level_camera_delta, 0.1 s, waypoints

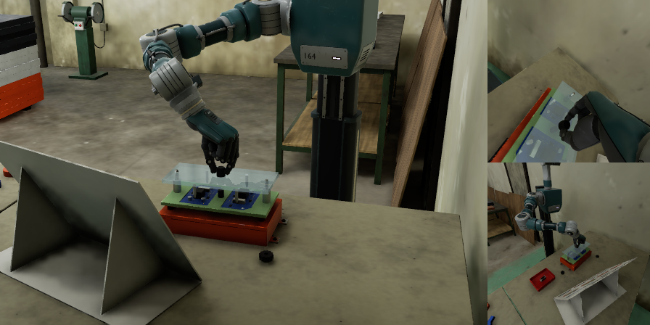R -51 485 1195, -1 100 -1, 96 1 -28, 7, tips 15 31 124, 16 60 125, 7 45 63, -10 42 56, -20 38 54. Base. Camera 624, 0 37 93, 100 0 0

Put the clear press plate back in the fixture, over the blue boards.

R500512500500500500493t501514496i502486495m500500500r500500500l501500500 B500500501
